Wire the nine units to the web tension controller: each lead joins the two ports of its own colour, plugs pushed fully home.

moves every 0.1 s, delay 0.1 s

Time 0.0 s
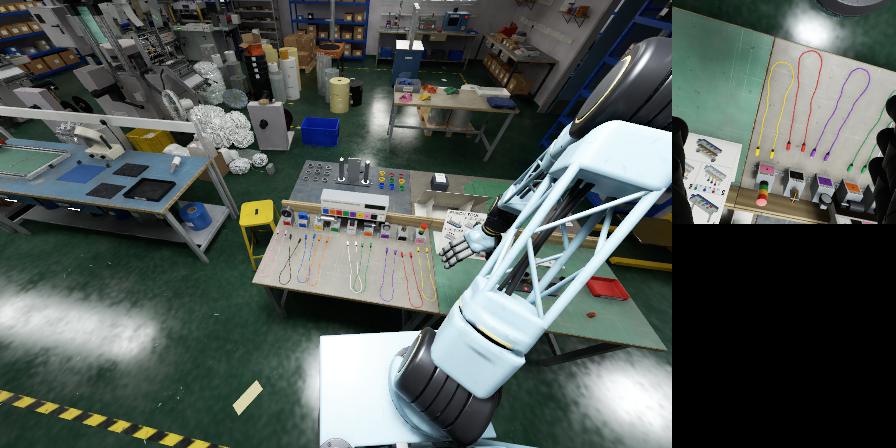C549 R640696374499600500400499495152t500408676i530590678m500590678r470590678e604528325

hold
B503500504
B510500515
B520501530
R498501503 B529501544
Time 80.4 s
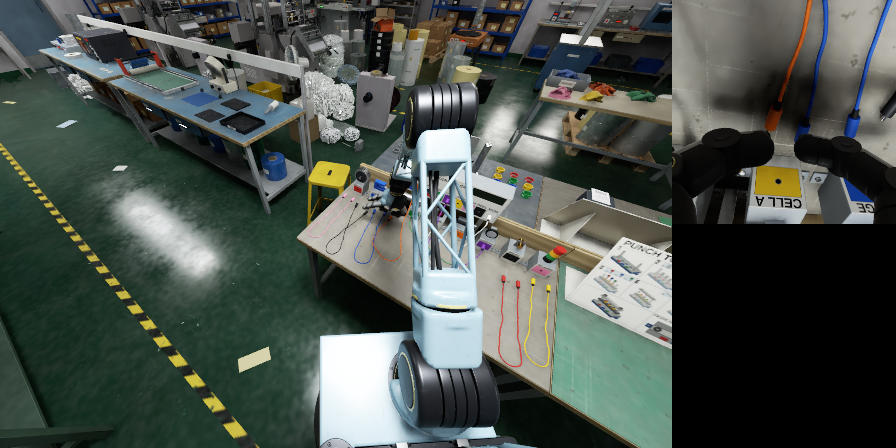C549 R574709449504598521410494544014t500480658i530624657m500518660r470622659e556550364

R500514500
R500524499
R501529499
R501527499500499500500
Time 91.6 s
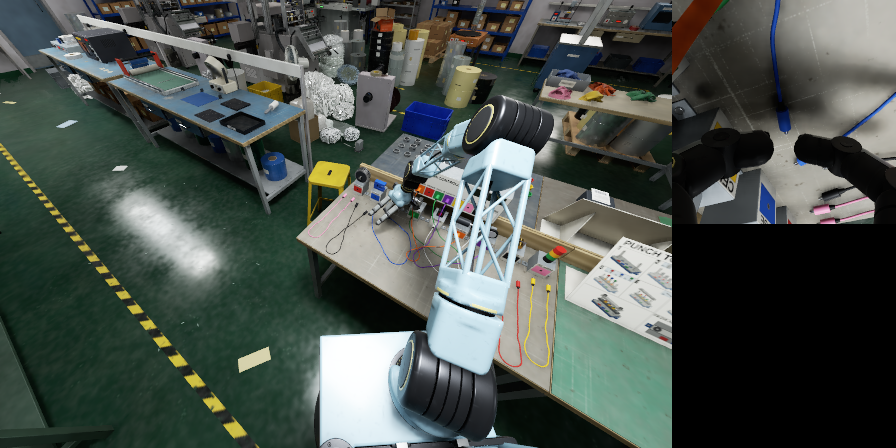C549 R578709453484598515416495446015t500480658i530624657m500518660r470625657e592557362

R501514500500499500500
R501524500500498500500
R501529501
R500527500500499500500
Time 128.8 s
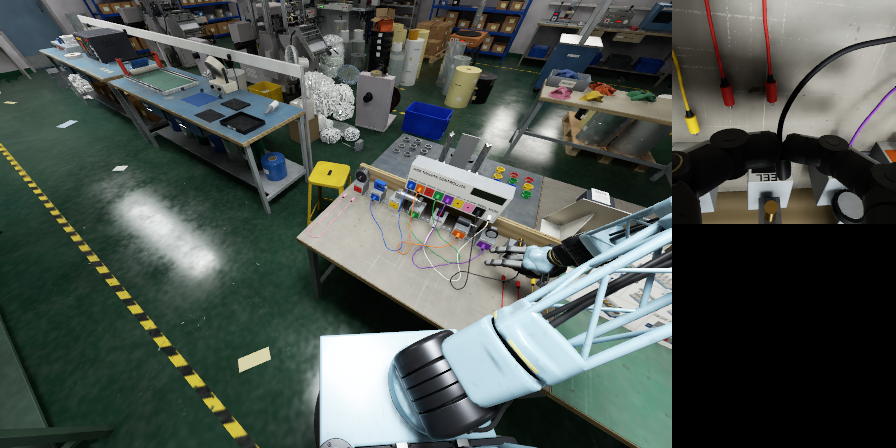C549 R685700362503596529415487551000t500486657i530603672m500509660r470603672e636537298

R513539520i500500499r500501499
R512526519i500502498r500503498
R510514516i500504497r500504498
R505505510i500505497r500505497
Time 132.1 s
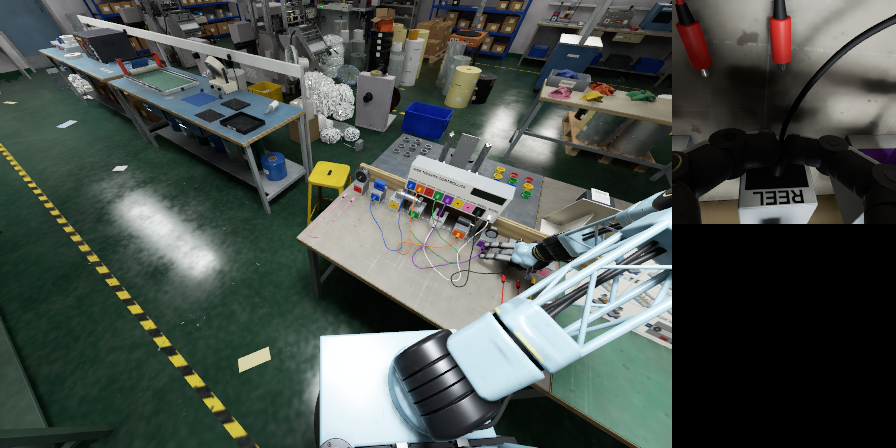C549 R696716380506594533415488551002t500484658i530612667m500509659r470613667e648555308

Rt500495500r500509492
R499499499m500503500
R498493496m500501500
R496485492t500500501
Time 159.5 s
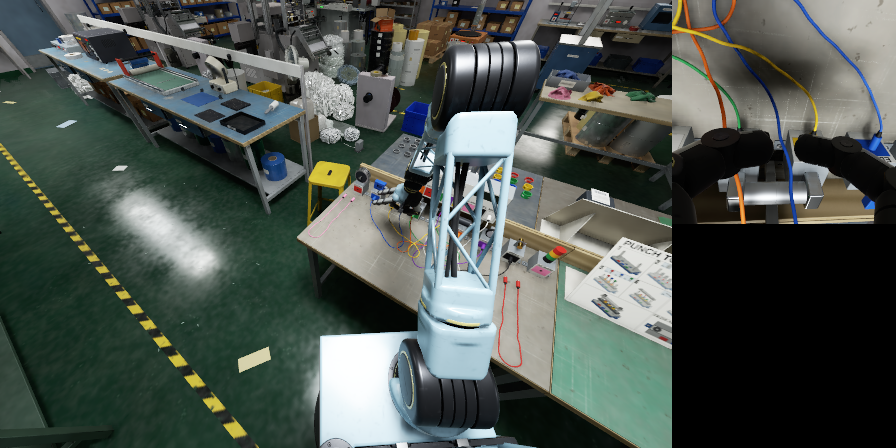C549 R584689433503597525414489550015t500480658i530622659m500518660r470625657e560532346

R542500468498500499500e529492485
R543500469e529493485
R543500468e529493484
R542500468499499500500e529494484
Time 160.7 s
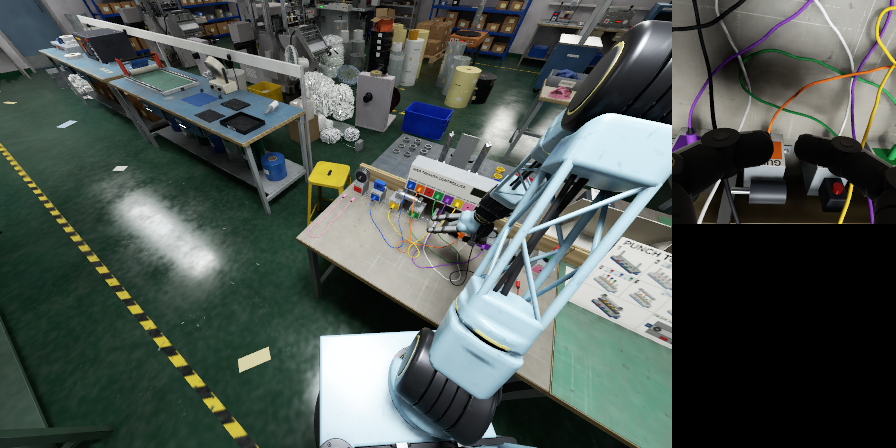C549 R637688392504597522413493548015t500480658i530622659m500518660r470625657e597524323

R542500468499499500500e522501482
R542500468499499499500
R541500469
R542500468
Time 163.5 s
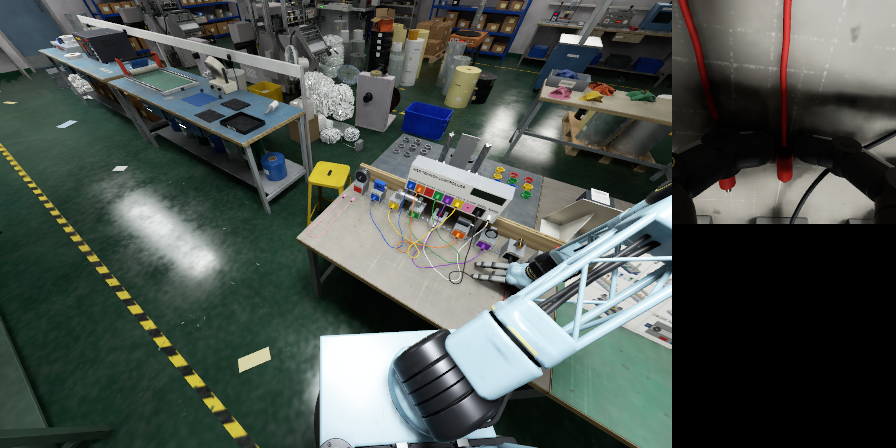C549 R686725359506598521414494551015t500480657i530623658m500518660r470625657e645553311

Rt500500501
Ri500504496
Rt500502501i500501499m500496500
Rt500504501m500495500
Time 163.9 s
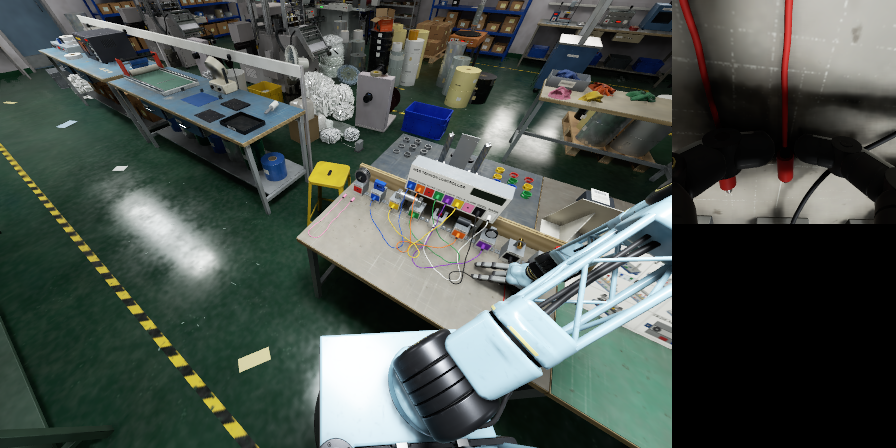C549 R686725358506598521414495551014t500481657i530624657m500518660r470625657e645553310

R498503500m500495500
Rt500504501m500495500
Rt500503501m500495500
Rt500503501m500495500
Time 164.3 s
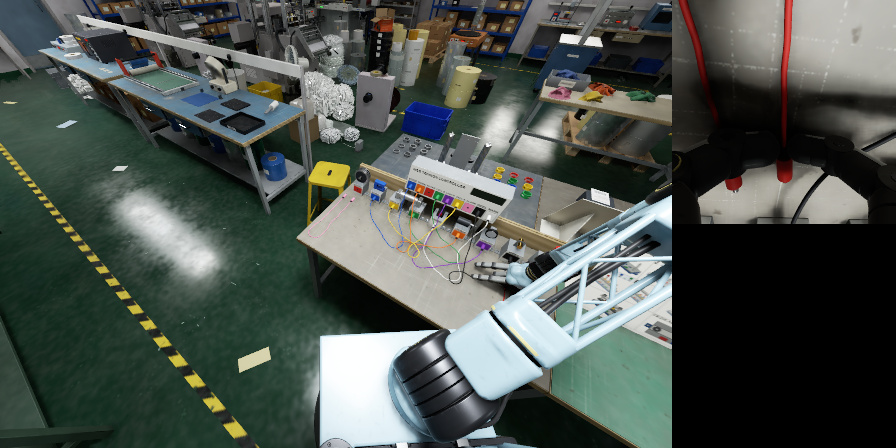C549 R686725358506598521414495551003t500485657i530624657m500511660r470625657e645553311

Rt500503501m500495500
R499503501t500499500m500498499
Rt500502499i500498501m500494497r500496503
Ri500496503r500493506
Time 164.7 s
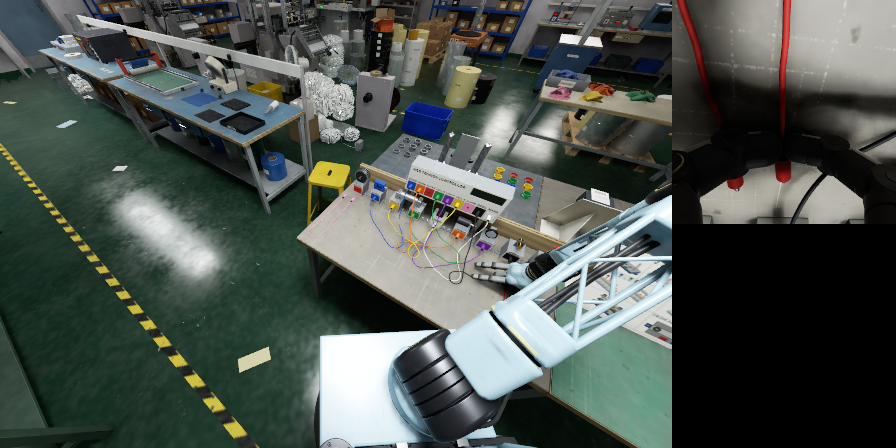C549 R686725358506598520414495551000t500486657i530624658m500510660r470625657e645553311

Ri500495504r500493506
Ri500495504r500493505
Ri500495504r500493505
hold
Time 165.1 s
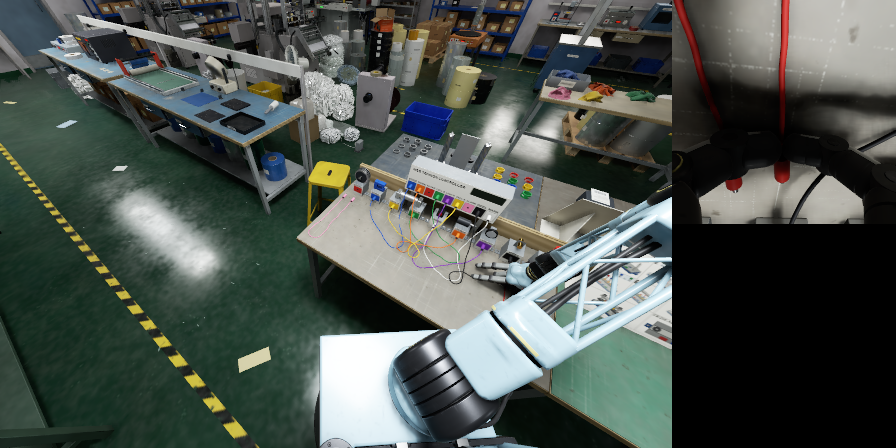C549 R686725359505598521414493551000t500486657i530621660m500509660r470615665e646553310

Ri500495504r500496503
hold
R498498498
R496491494
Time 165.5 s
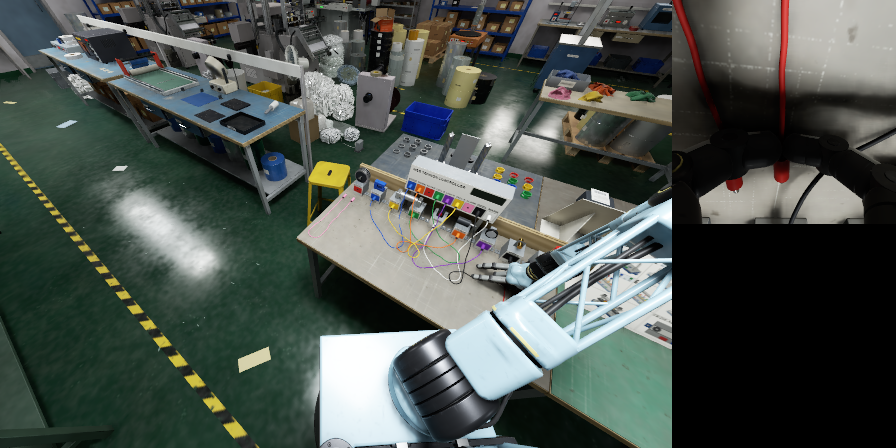C549 R686725358504598521414493551000t500486657i530621661m500509660r470611667e646553310

R494480492
R492469493t500503499
R490459497i500503498r500498501
R489453500i500502498r500496503
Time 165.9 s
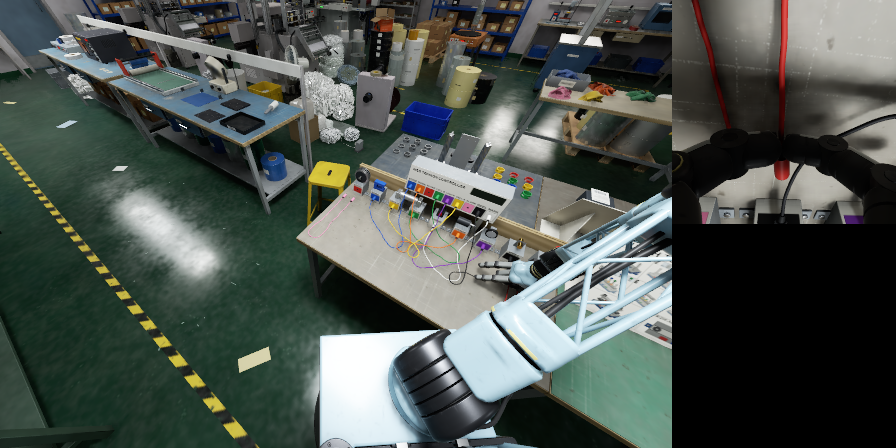C549 R683715356506598521414495551000t500486658i530612667m500509660r470611668e641546307

R486450503500500500500r500496503e461464494
R482451506e459466495
R476457512501500500500i500497502r500499500e460471498
R469465519i500495503r500502499e462476503
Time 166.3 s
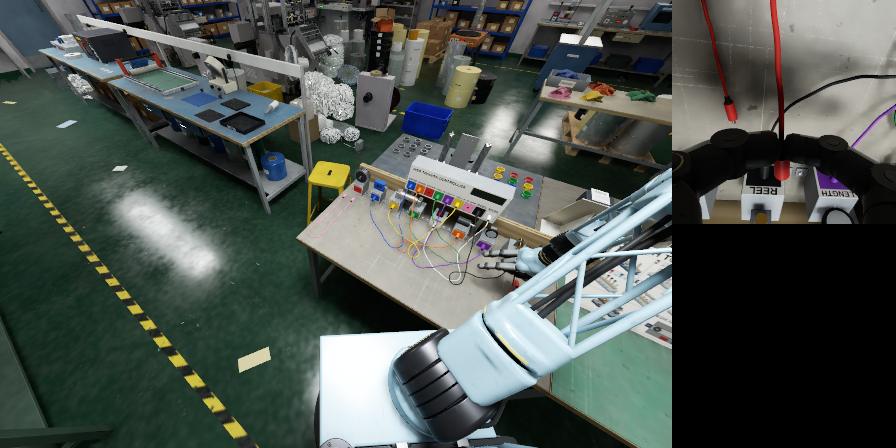C549 R677694357507597521414495551000t500486658i530614666m500509660r470607670e625531303

R464476526i500496503r500503498
R460485530500500501500i500499501
R459492532501501501500i500499501
R459494532i500498501r500497501
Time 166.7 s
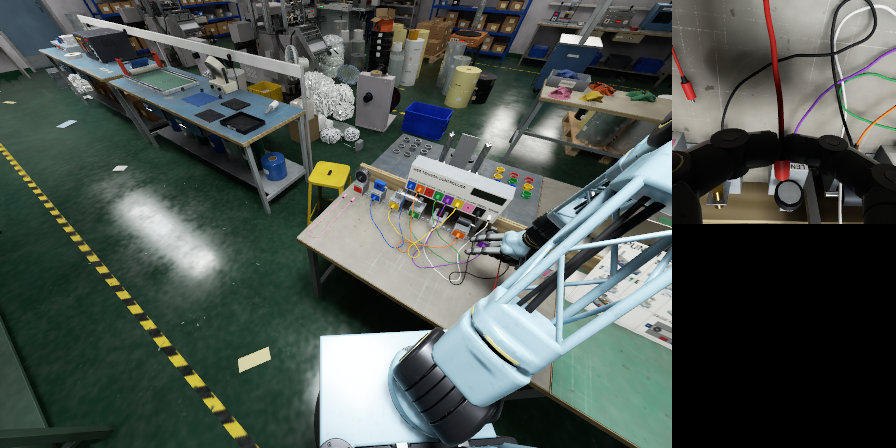C549 R659685370507597523414494551000t500486658i530610669m500509660r470609669e608522308

R458495532r500497502
R458495533r500498501
R459495532501500500500i500499500
R459495532
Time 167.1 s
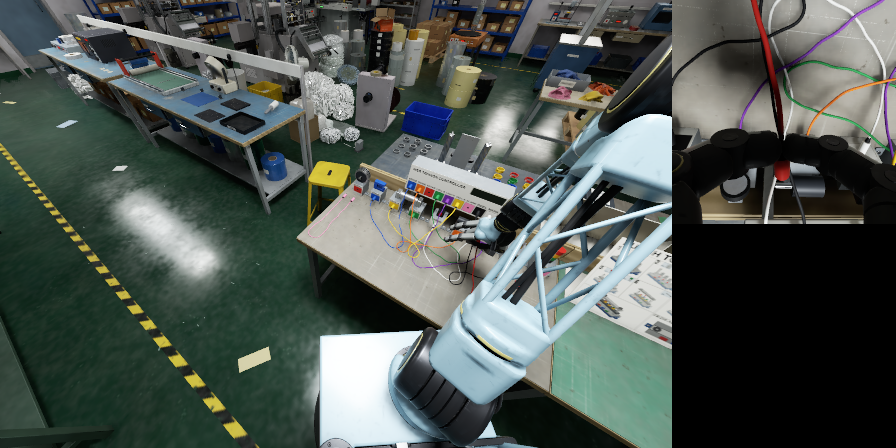C549 R643683382507597523415494552000t500486658i530608670m500509660r470606670e599520314

R459494532501499501500r500501499
R458495533501499501500i500502499r500502499
R458495532501500500500r500503499e469500516
R458495532i500501500r500501500e467500517
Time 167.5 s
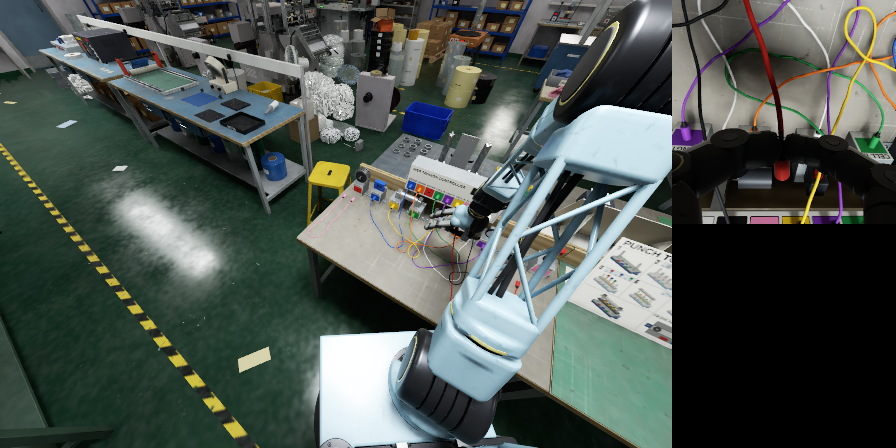C549 R625681396506597524414493551000t500486658i530608669m500509660r470608669e588519320

R457494533502500500500e469501515
R459494533r500500499e471502514
R460495533i500501499r500501499e473504514
R461496536
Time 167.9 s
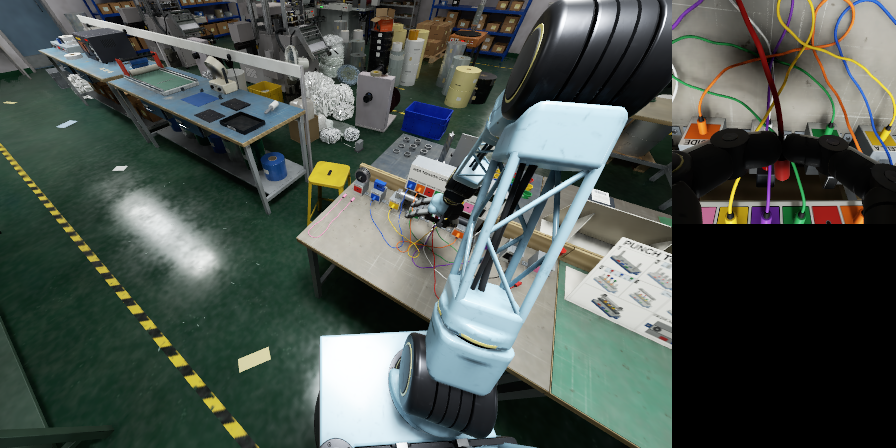C549 R608678410506596525414492551000t500486658i530608669m500509660r470608669e575520327

R473499540501500500500
R490501545
R508505544i500499501r500499501
R519507540i500497502r500496502
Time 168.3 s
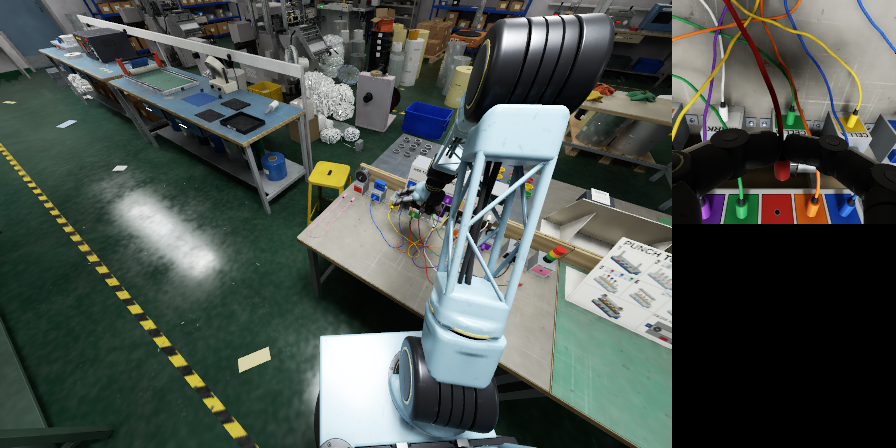C549 R600679430507596526415492551000t500486658i530610668m500509660r470610668e567526338

R521506531i500495503r500494503
R517505522
R510503513i500496502r500497502
R504502505
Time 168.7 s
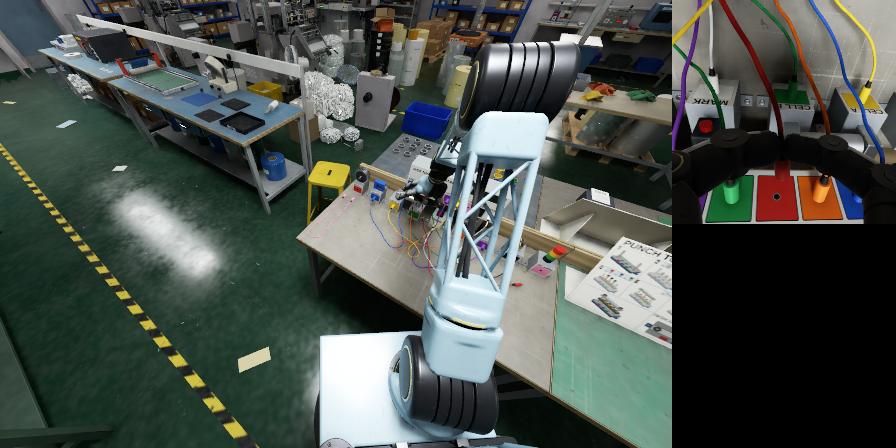C549 R607681440506596526415492551000t500486658i530605671m500509660r470604671e571532345

Ri500498501
hold
R500499500
hold
R504498504500501501500i500501500r500501499
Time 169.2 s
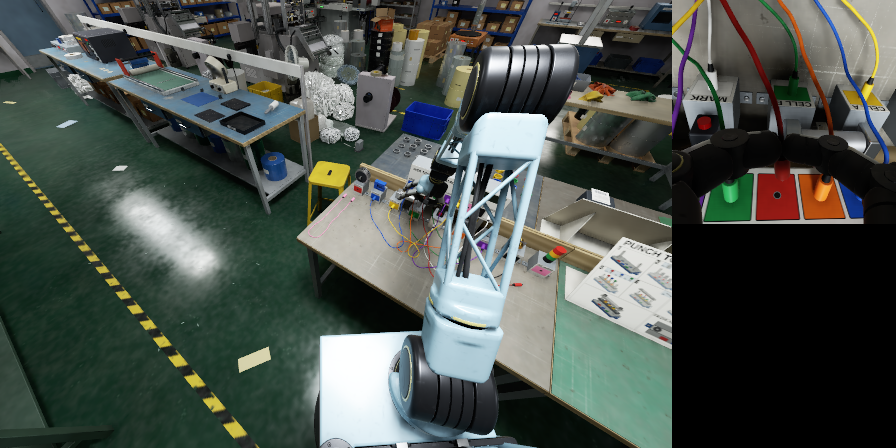C549 R607681440506596526414492551000t500486658i530603672m500509660r470603672e572533345

R508497508499501501500i500502499r500502499
R509498509i500502499r500503498
R506499508i500502499
R504499506i500502499r500502499
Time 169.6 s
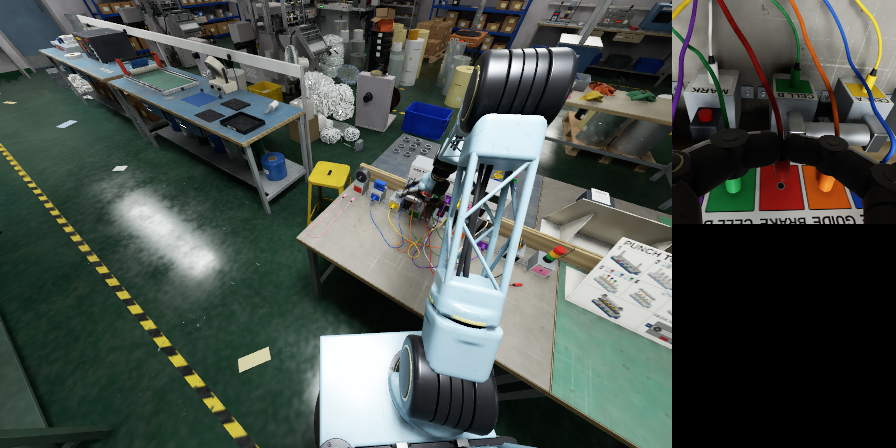C549 R610680443506597525415491552000t500486658i530605671m500509660r470605671e573534347

R504500505
R503500505
R502499506i500501499r500501499
R500499506i500502498r500502499
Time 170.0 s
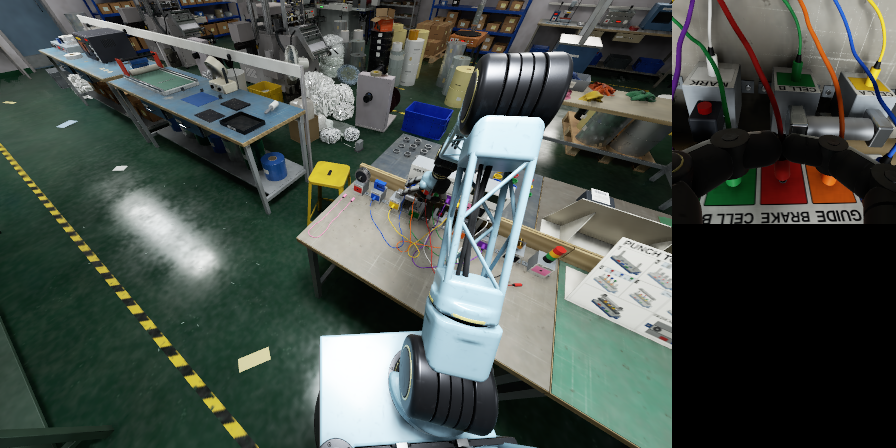C549 R611680445506597525415491552000t500486658i530607670m500509660r470607670e574535348

R500500507i500503498r500503498
R501500508t500504498i500503498m500494497r500503498
R503499509r500501499
R505499509t500505497m500492496
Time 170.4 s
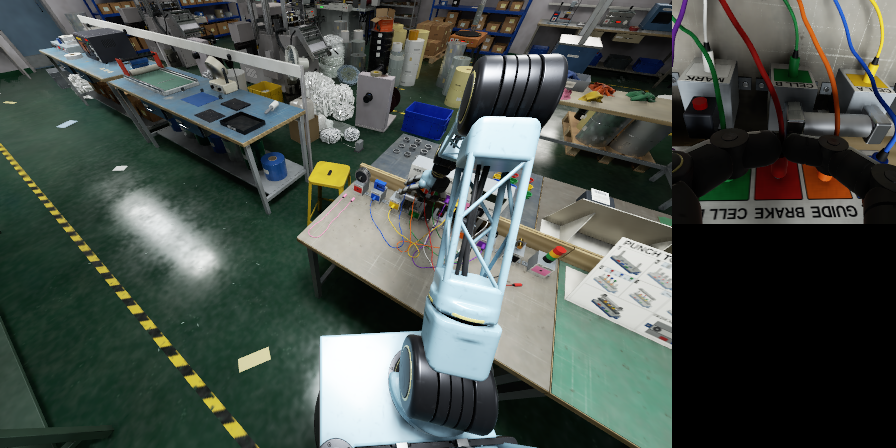C549 R611680447506597525415492552000t500486658i530609668m500509660r470609668e574536349

R506498510i500499501r500499501
R506498509t500506497i500498501m500491495r500498501
R505499507
Rt500507496i500497502m500490494r500497502
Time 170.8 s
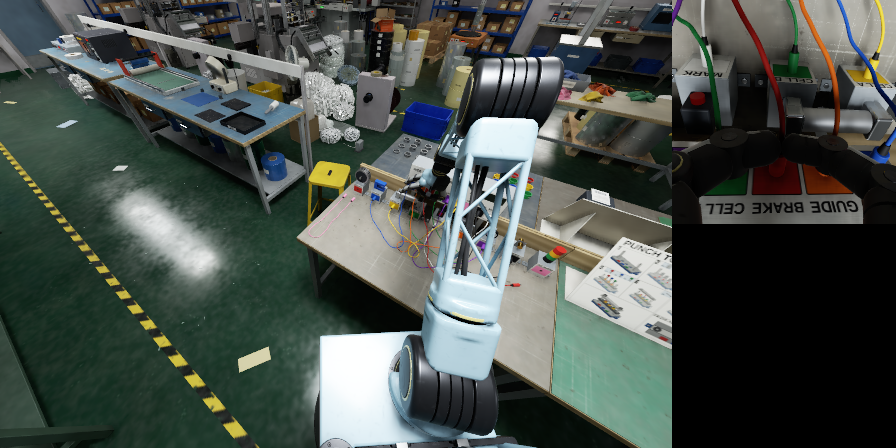C549 R612680449506597524415492552000t500485658i530609669m500508660r470609669e574537350

Rt500508496i500497502m500489494r500497502
Rt500508495i500496503m500488493r500496502
Rt500509495i500496502m500487493r500496502
Ri500496502m500487492r500496502
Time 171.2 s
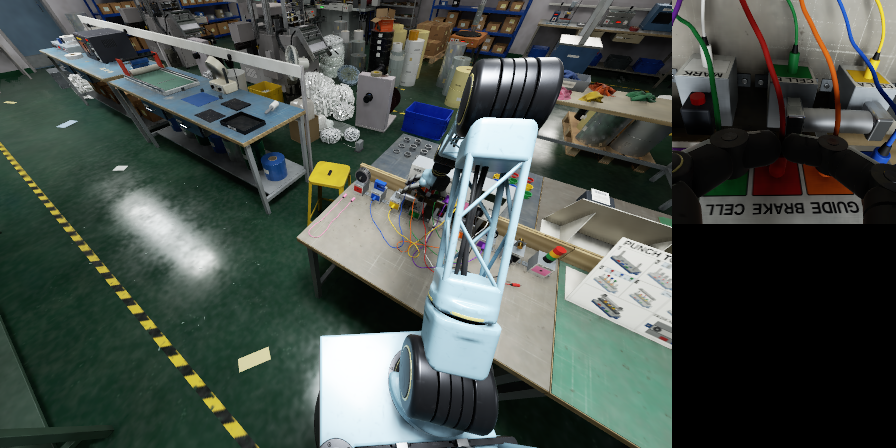C549 R612680449506597525415492552000t500485658i530605671m500508660r470605671e574537351

Rt500510494i500496502m500486491r500496502
hold
R503499504t500506496i500504498m500491494r500504498
R502499502t500500498i500515491m500501498r500516490
R501499501t500495500i500516490m500508500r500518489
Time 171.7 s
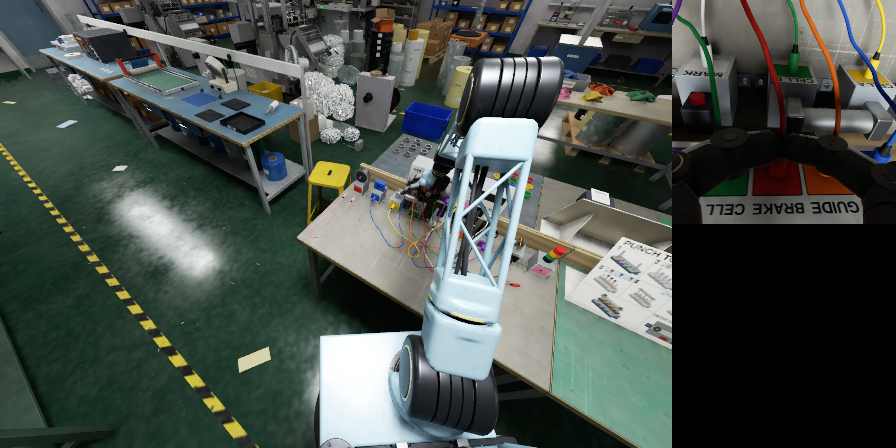C549 R612680448506597525415492552000t500485658i530606670m500509660r470606670e574537350

R500499499t500494500i500516489m500510500r500515489
Rt500494500i500512490r500511491
R500500498t500495500m500504500
R498495496t500496500m500501500
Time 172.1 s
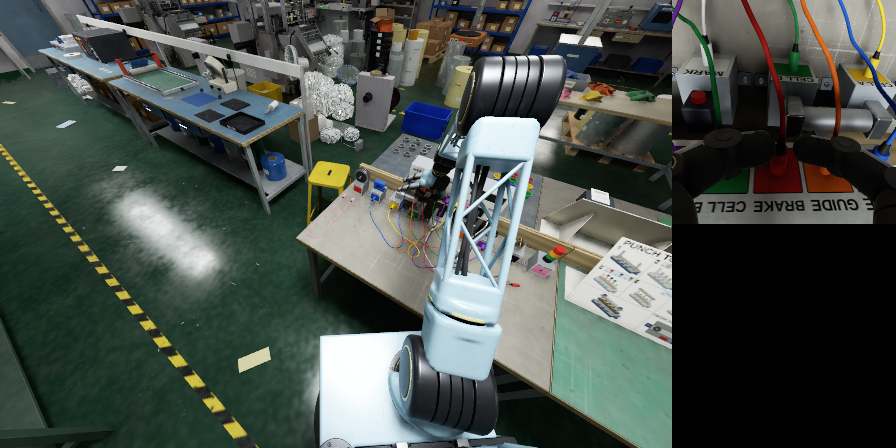C549 R611680448506597525415492552013t500481657i530622659m500518660r470622659e574536349

R494488491e492490491
R484486481t500500501
R474489473499500500500
R463494475t500502500
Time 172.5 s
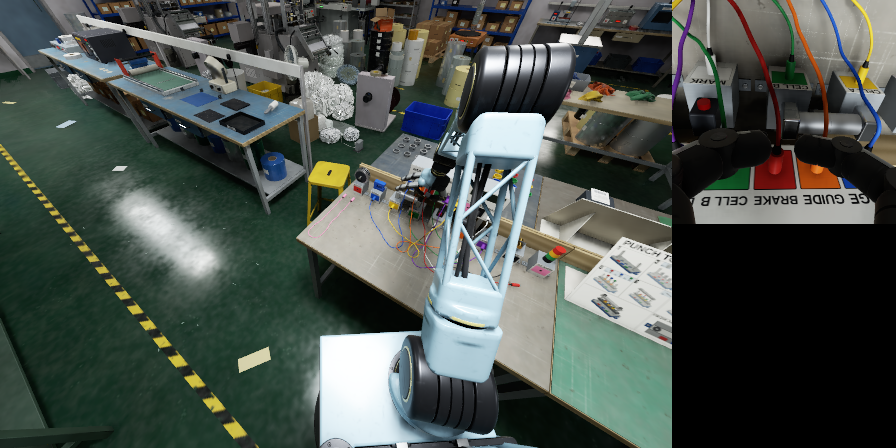C549 R607676442506597525415491552016t500479658i530625657m500518660r470624657e571532345

R456497485
R452502501
R453505515499500500500
R455507525498500500500
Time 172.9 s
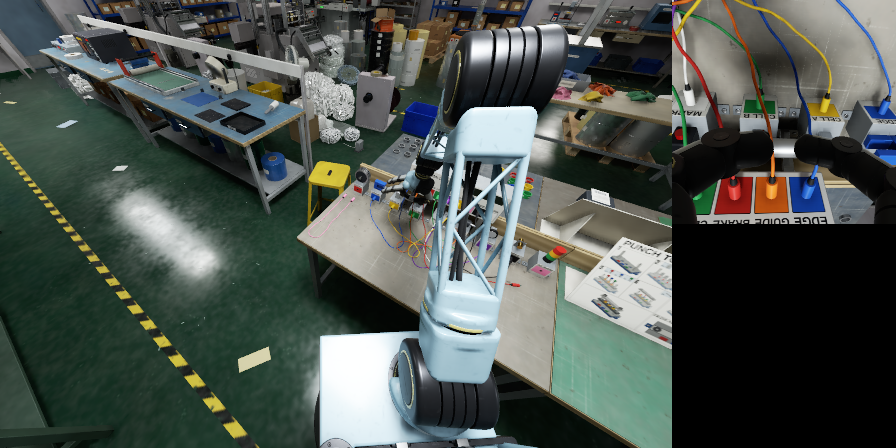C549 R588675439506597525415492552015t500480658i530625656m500518660r470624657e561527341

R455508527
R455508528
R456507528e472517517
R457507528e471518516
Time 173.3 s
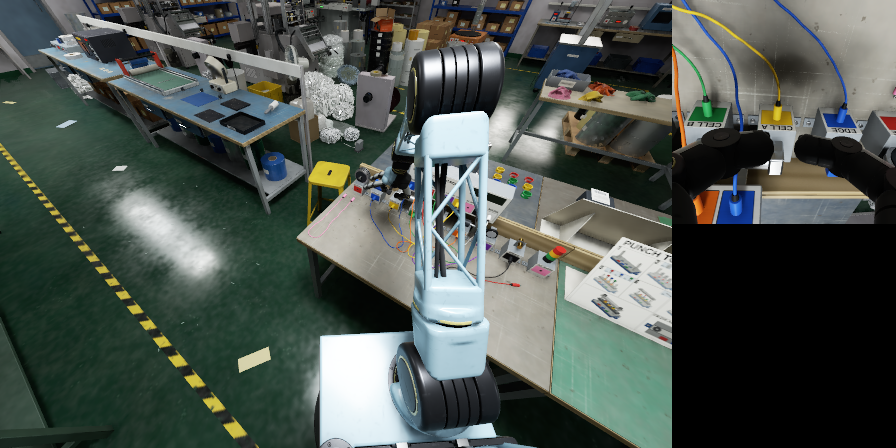C549 R569678450506597523415493552015t500480658i530625656m500518660r470624657e550533348

R456508528500499500500
R457508528
R456507528500500500500
R456507527500500500500
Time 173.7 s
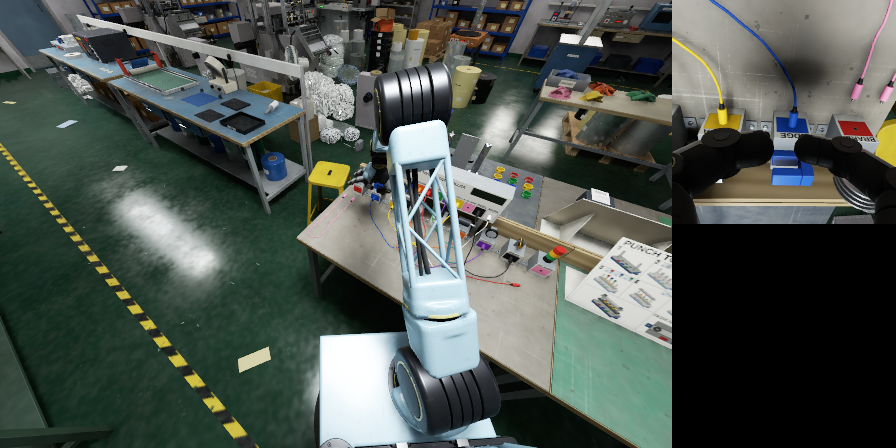C549 R551682462506597522415494552015t500480658i530625656m500518660r470624657e538541354

R456507527
R456507528
R457508528500500500500
R457509528
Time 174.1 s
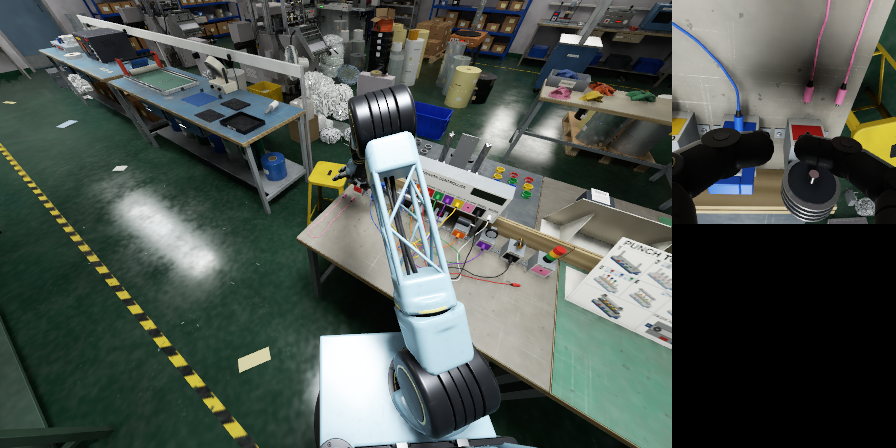C549 R532685474507597521415494552015t500480658i530625656m500518660r470624657e528552361

R459512528500499500500
R465520528e482539519
R474530527500500500500e486544521
R487539523e494544521
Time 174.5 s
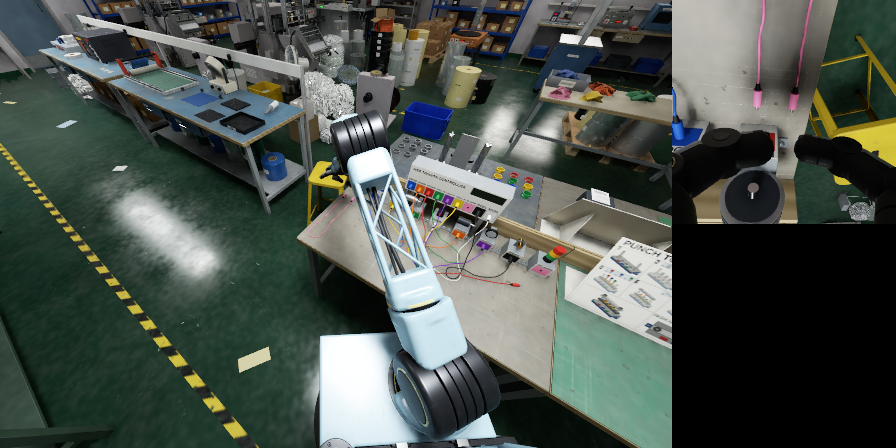C549 R516692486507598520415495552015t500480658i530625656m500518660r470624657e519566368

R499542519e502539519
R506535512e505529515
R506524508e504518509
R503511503e502508504
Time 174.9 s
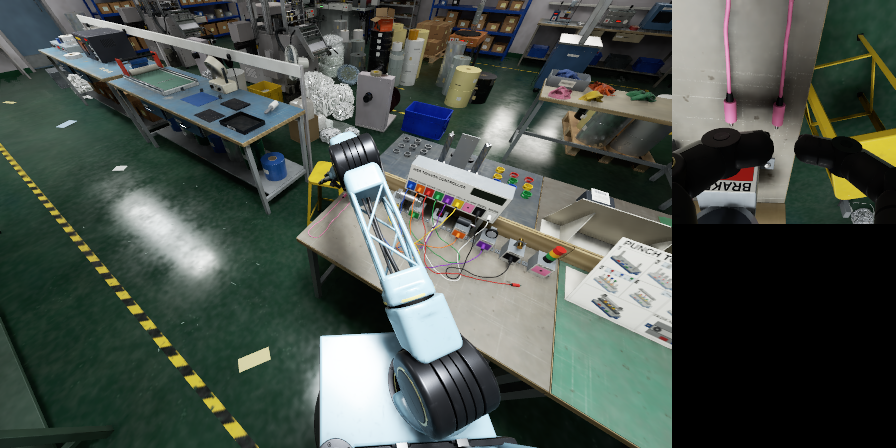C549 R515708493507598520415496552015t500480658i530625656m500518660r470624657e518585377

R502504501e501502501
Re501499500
hold
R501501499
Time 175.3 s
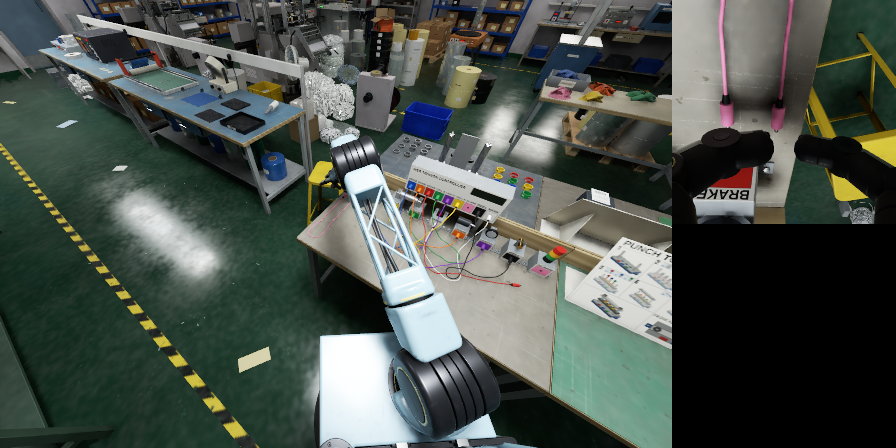C549 R515709493507598521415495552015t500480658i530625656m500518660r470624657e519586377

R500506499
R500513499500501501500
R500523498
R500528498500501501500
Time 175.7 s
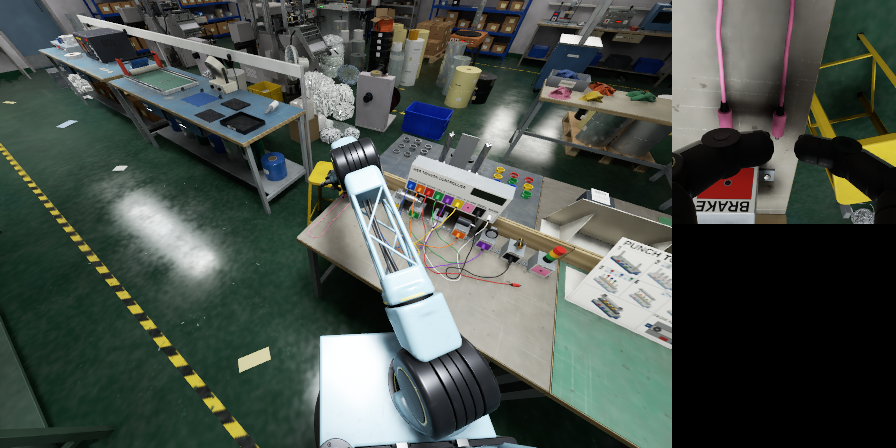C549 R515713493506598520415495553015t500480658i530625656m500518660r470624657e519587378

R500527498500501500500
R500522499
R499515500
R500510500
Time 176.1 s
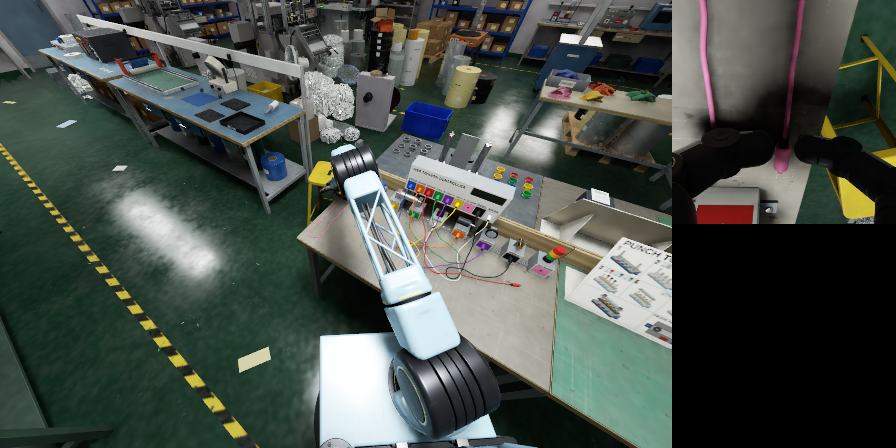C549 R515724492507598520416495554015t500480658i530625656m500518660r470624657e519594380

R500504500
hold
R500501500
Rt500500501
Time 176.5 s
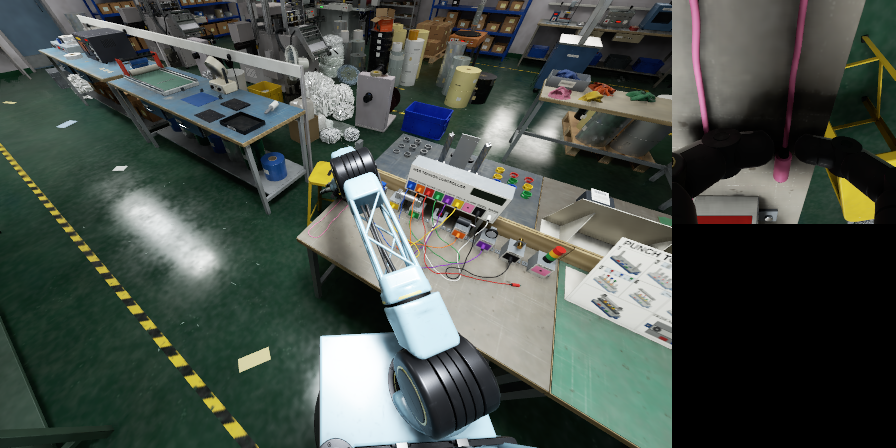C549 R515726492507598520416495554014t500480657i530625656m500518660r470624657e519596380

Rt500501501m500499501
Rt500504500m500495500
R500502500t500504500m500495500
Rt500504501m500495500
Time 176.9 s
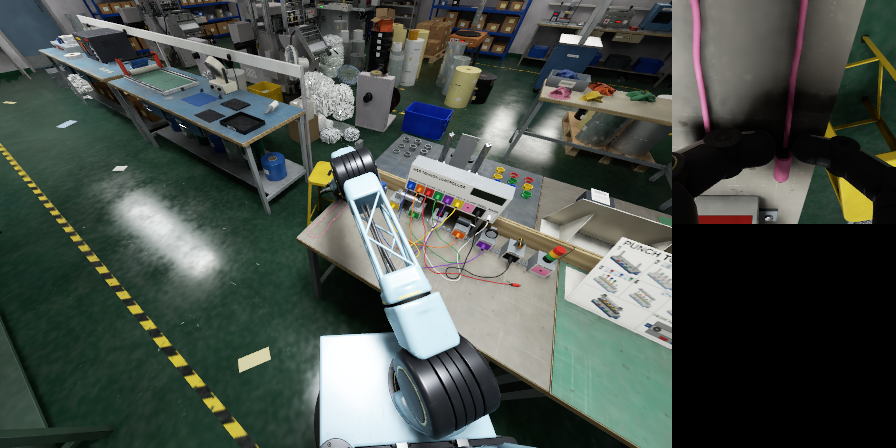C549 R515726492507598520416495554008t500483657i530625656m500515660r470624657e519596380

Rt500503501m500495500
Rt500503501m500495500
Rt500503501m500495500
Rt500504500m500499500
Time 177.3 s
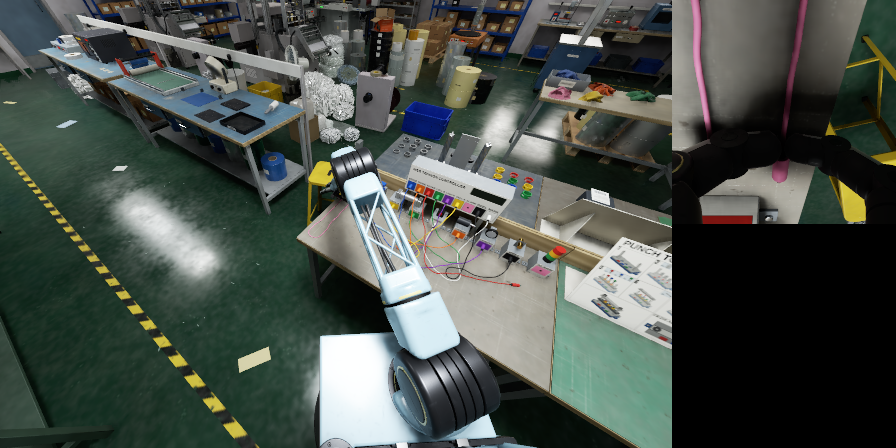C549 R515726492507598520416495554001t500486658i530625656m500510660r470624657e519596380

Rt500501499i500499502m500496498r500499501
Rt500502498i500495504m500494496r500497503
R499501500i500494505r500495504
R498494496i500493506m500494497r500494505
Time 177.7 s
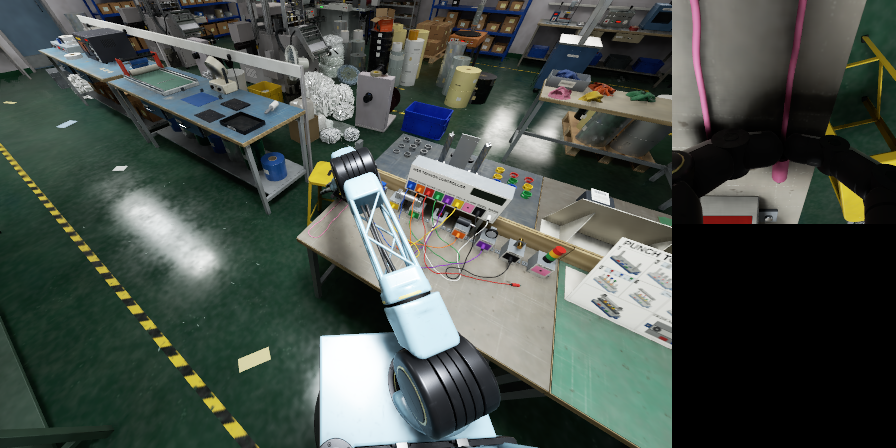C549 R515726492507598520416495554000t500487657i530622659m500509660r470623658e519596380

R496484491i500494505r500493506
R497472486i500493505r500494505e493470488
R500466482i500492506m500495498r500492506e494463485
R503460478i500492505r500492505e498455481
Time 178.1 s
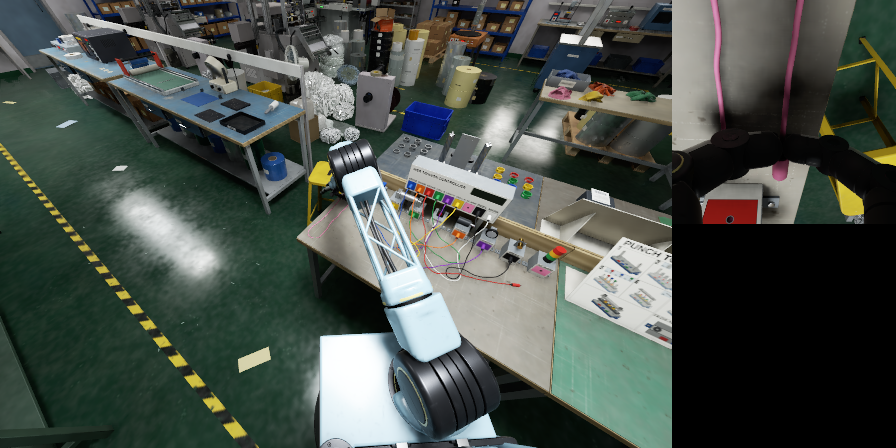C549 R514718488506598521416494553000t500486657i530614665m500509660r470615665e517588378

R506455474500500500500i500492505m500495497r500492505e501450478
R510453471i500493504r500493504e503449475
R513456470500500500500i500495503r500494504e506452474
R520462468i500498501r500497502e510455474
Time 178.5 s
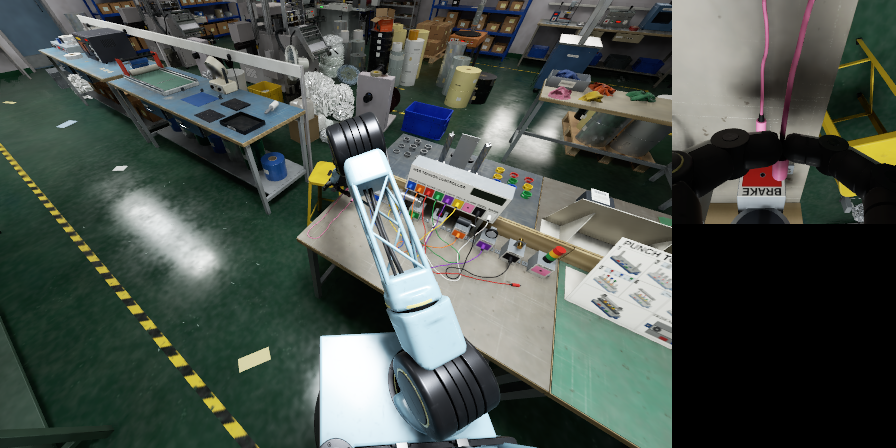C549 R517699477506597522416493553000t500486657i530605671m500509660r470606670e517568368

R527469466i500501500r500500501e513458475
R534479465i500503499r500503498e517463478
R539489465500500500500i500504498r500503498e521469481
R542496465r500503497
